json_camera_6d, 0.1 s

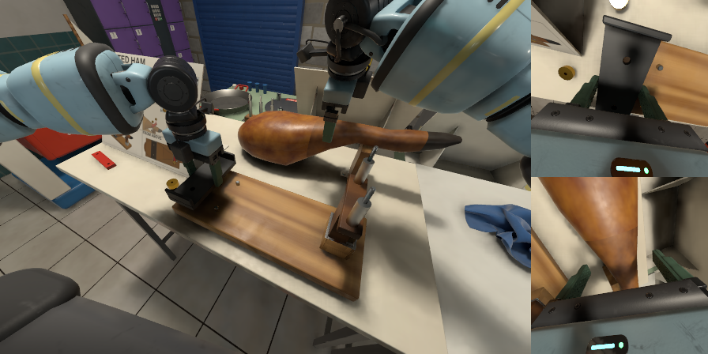R 166 -141 429, 18 43 89, 40 -85 33, 110. L -148 -3 438, -1 71 71, 90 31 -30, 69. Base. Head 14 45. Camera 376, 0 -71 -70
{"right": {"position": [0.166, -0.141, 0.429], "rotation": [-0.898, -0.300, 0.322, 0.404, -0.853, 0.330], "gripper": 0.110}, "left": {"position": [-0.148, -0.003, 0.438], "rotation": [0.432, -0.634, 0.641, 0.902, 0.308, -0.302], "gripper": 0.069}, "base": [0.000, 0.000, 0.000], "head": [0.248, 0.779]}

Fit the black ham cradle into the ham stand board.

{"right": {"position": [0.166, -0.141, 0.429], "rotation": [-0.898, -0.300, 0.322, 0.404, -0.853, 0.330], "gripper": 0.110}, "left": {"position": [-0.143, -0.001, 0.436], "rotation": [0.433, -0.634, 0.641, 0.901, 0.309, -0.303], "gripper": 0.060}, "base": [0.000, 0.000, 0.000], "head": [0.249, 0.779]}
